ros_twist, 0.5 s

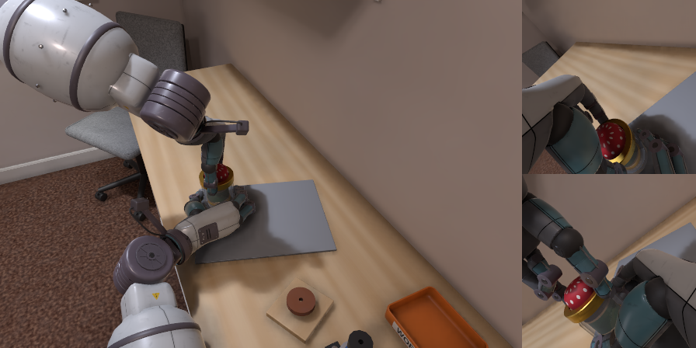R 709 459 35, 34 89 -31, 94 -35 2, 61, tips 22 17 153, 30 98 155, 6 98 154. L 709 466 94, 0 0 -100, -45 -89 0, 44, tips 21 -15 153, 21 -102 155, 9 -55 79. Camera 559 -123 570, 31 72 -63, 91 -42 -2

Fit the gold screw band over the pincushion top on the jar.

right_twist: {linear: {x: 0.000, y: 0.000, z: 0.000}, angular: {x: 0.00, y: 0.00, z: 0.00}}
right_gripper: {position: 0.046}
right_thumb: {thumb_x: 0.000, thumb_y: 0.000, thumb_z: 0.000}
right_index: {index_x: 0.000, index_y: 0.000, index_z: 0.000}
right_middle: {middle_x: 0.000, middle_y: 0.000, middle_z: 0.000}
left_twist: {linear: {x: 0.002, y: 0.001, z: -0.003}, angular: {x: -0.01, y: 0.02, z: -1.44}}
left_gripper: {position: 0.029}
left_thumb: {thumb_x: 0.000, thumb_y: 0.000, thumb_z: 0.000}
left_index: {index_x: 0.000, index_y: 0.000, index_z: 0.000}
left_middle: {middle_x: 0.000, middle_y: 0.000, middle_z: 0.000}
